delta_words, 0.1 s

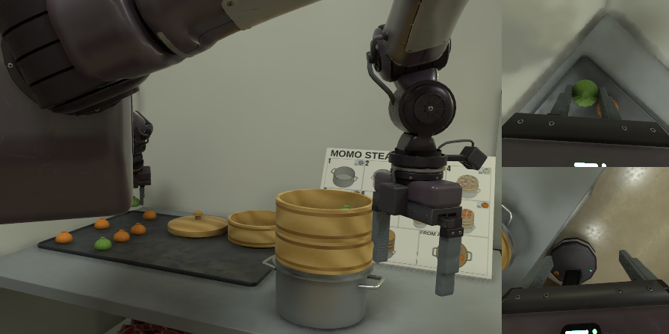R 211 218 574, 0 100 0, 38 0 -93, 110. L -381 339 1468, -9 93 35, 97 0 25, 41. Base. Camera 400, 0 15 99, 100 -1 0

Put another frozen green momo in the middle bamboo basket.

R left 1 tipaway 0 L right 25 up 14 near 30 tipnear 1 close 10 B500500500
